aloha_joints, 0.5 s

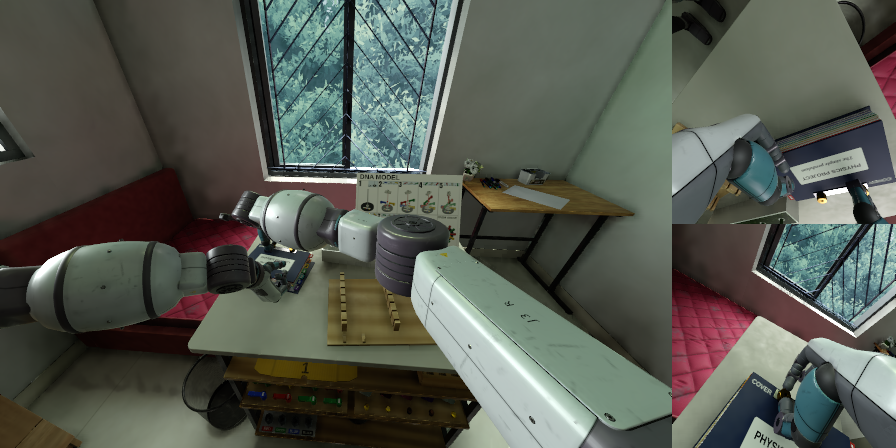R joints 112 -6 -91 54 46 -75 80, 912 230 53, 0 0 -100, 98 -22 0, 4, tips 23 41 133, 27 74 136, 9 56 79. L joints 112 57 -99 119 -134 47 73, 764 166 76, 94 -25 -25, 30 19 94, 0, tips 22 -43 153, 24 -73 155, 9 -54 93. Torso joints 381. Base. Head 0 32. Camera 241 -1 573, 85 0 -53, 0 -100 0
[1.951, 0.993, -1.736, 2.076, -2.333, 0.823, 1.273, 0.00, 0.022, -0.043, 0.153, 0.024, -0.073, 0.155, 0.009, -0.054, 0.093, 1.946, -0.099, -1.587, 0.946, 0.801, -1.314, 1.390, 0.03, 0.023, 0.041, 0.133, 0.027, 0.074, 0.136, 0.009, 0.056, 0.079, 0.381, 0.000, 0.000, 0.000, -0.001, 0.559]

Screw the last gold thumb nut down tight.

[1.941, 0.991, -1.739, 2.071, -2.347, 0.817, 1.279, 0.07, 0.022, -0.043, 0.153, 0.022, -0.089, 0.158, 0.008, -0.054, 0.093, 1.940, -0.306, -1.568, 0.615, 0.782, -1.559, 1.718, 0.04, 0.024, 0.039, 0.132, 0.027, 0.074, 0.135, 0.009, 0.056, 0.079, 0.380, 0.000, 0.000, 0.000, -0.002, 0.562]
